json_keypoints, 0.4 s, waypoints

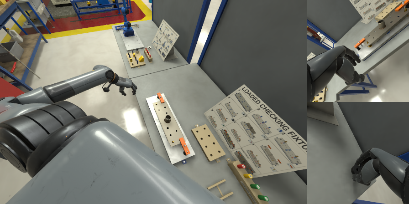R 356 -711 32, -1 0 -100, 100 7 -1, 23, tips 16 26 123, 25 68 125, 6 64 124, -13 41 58. L 398 427 145, 0 0 -100, -76 65 0, 40, tips 17 -19 123, 26 -75 124, 6 -75 124, -13 -40 67. Base. Camera 110 39 729, 46 31 -83, 56 -83 0
{"right": {"points": [357.0, -711.4, 151.5, 334.5, -712.7, 31.7, 377.8, -709.8, 31.4], "thumb": [15.8, 26.5, 122.8], "index": [25.5, 68.4, 124.5], "middle": [5.6, 64.3, 124.2], "ring": [-13.4, 41.4, 58.2]}, "left": {"points": [397.2, 426.1, 265.4, 374.8, 445.9, 145.4, 420.3, 407.4, 145.4], "thumb": [16.6, -18.8, 122.9], "index": [26.1, -74.9, 124.3], "middle": [5.6, -74.9, 124.4], "ring": [-13.1, -40.3, 66.7]}, "base": [0.0, 0.0, 0.000]}

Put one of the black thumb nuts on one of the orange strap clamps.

{"right": {"points": [355.5, -663.0, 226.3, 340.7, -666.5, 106.4, 368.5, -660.2, 106.2], "thumb": [18.8, 48.5, 115.8], "index": [24.5, 54.4, 120.5], "middle": [5.6, 55.2, 120.2], "ring": [-13.4, 42.4, 56.2]}, "left": {"points": [396.7, 426.5, 265.5, 374.1, 446.4, 145.5, 420.0, 407.6, 145.5], "thumb": [16.7, -18.8, 122.9], "index": [26.3, -75.7, 124.3], "middle": [5.6, -75.4, 124.3], "ring": [-13.1, -40.3, 66.8]}}
